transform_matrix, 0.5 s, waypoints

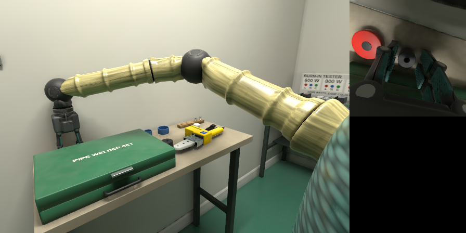R 905 -38 830, 0 0 -100, -26 -97 -1, 43. Base. Camera 202 214 1142, 59 -76 -28, -79 -61 -2
matrix: 0.967 -0.256 0.005 0.905 -0.256 -0.967 0.005 -0.038 0.003 -0.006 -1.000 0.830; gripper: 0.043
base: 0.000 0.000 0.000

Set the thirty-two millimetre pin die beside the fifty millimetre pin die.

matrix: 0.967 -0.255 0.004 0.905 -0.255 -0.967 0.004 -0.037 0.003 -0.005 -1.000 0.830; gripper: 0.000
